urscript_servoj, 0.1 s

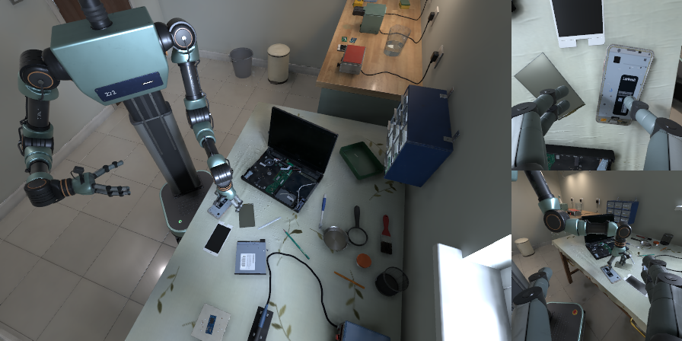R joints -7 35 113 108 -83 11, 368 -144 1084, -4 96 -28, 100 6 5, 126, tips 0 -75 146, 12 74 147, -12 74 147. L joints 12 -6 77 -6 -89 35, 480 193 798, 0 0 -100, -83 -55 0, 80, tips 0 49 146, 12 -48 147, -12 -48 147. Torso joints 825. Camera 1062 112 1804, -56 21 -80, 42 91 -5
servoj([-0.1275, 0.6187, 1.9716, 1.8796, -1.4470, 0.1938]) # right
rq_move(0) # right
set_thumb([0.000, -0.075, 0.146]) # right
set_index([0.012, 0.074, 0.147]) # right
set_middle([-0.012, 0.074, 0.147]) # right
servoj([0.2063, -0.1084, 1.3457, -0.1087, -1.5559, 0.6115]) # left
rq_move(94) # left
set_thumb([0.000, 0.049, 0.146]) # left
set_index([0.012, -0.048, 0.147]) # left
set_middle([-0.012, -0.048, 0.147]) # left
set_torso([0.825])

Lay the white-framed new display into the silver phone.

servoj([-0.1294, 0.6204, 1.9731, 1.8811, -1.4458, 0.1929]) # right
servoj([0.3340, -0.1442, 1.1463, -0.1370, -1.4792, 0.6991]) # left
rq_move(93) # left
set_thumb([0.000, 0.049, 0.145]) # left
